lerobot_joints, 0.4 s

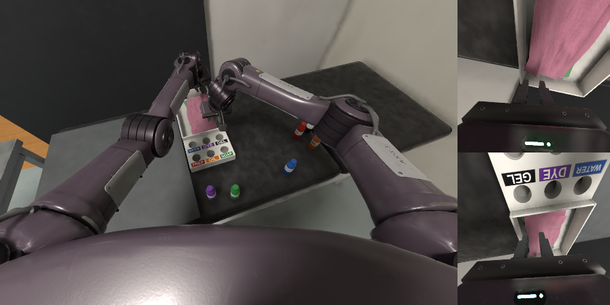R joints 75 8 -78 67 -66 -28 119, 615 75 102, 38 24 -89, -34 94 10, 21. L joints 65 -7 -4 24 7 -62 23, 806 148 102, 45 1 -89, -33 93 -16, 21. Torso joints 620. Base. Camera 126 1 618, 52 1 -85, 1 -100 0
{"right_j1.pos": 74.8, "right_j2.pos": 7.5, "right_j3.pos": -78.4, "right_j4.pos": 67.0, "right_j5.pos": -65.7, "right_j6.pos": -27.7, "right_j7.pos": 119.3, "right_grip.pos": 19, "left_j1.pos": 65.4, "left_j2.pos": -7.1, "left_j3.pos": -4.2, "left_j4.pos": 23.6, "left_j5.pos": 7.3, "left_j6.pos": -62.1, "left_j7.pos": 23.0, "left_grip.pos": 19, "t1.pos": 620.0, "forward.pos": 0.0, "left.pos": 0.0, "turn_left.pos": 0.0}

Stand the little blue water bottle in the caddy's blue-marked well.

{"right_j1.pos": 75.0, "right_j2.pos": 8.2, "right_j3.pos": -77.9, "right_j4.pos": 69.7, "right_j5.pos": -66.2, "right_j6.pos": -29.0, "right_j7.pos": 120.7, "right_grip.pos": 19, "left_j1.pos": 66.3, "left_j2.pos": -6.8, "left_j3.pos": -3.9, "left_j4.pos": 23.9, "left_j5.pos": 7.1, "left_j6.pos": -64.4, "left_j7.pos": 22.6, "left_grip.pos": 19, "t1.pos": 620.0, "forward.pos": 0.1, "left.pos": -0.1, "turn_left.pos": 0.0}
